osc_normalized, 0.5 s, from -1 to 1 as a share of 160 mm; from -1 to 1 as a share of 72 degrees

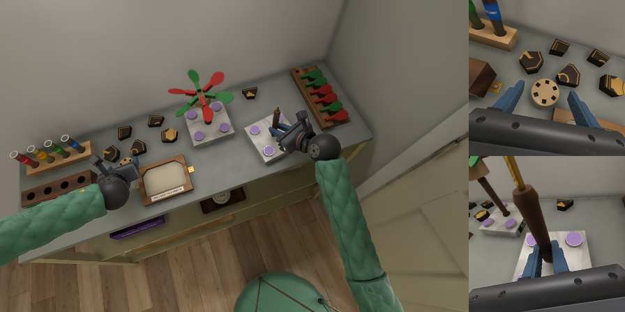R 718 54 941, 66 54 -52, 64 -77 0, 18. L 613 576 916, 68 28 -68, 38 -93 0, 79. Base. Camera 280 160 1696, 41 4 -91, -2 -100 -5

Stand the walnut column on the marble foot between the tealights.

[-0.003, 0.002, -0.048, 0.006, -0.006, -0.007, 0.82, 0.000, 0.000, 0.000, 0.000, 0.000, 0.000, -0.43, 0.000, 0.000, 0.000]
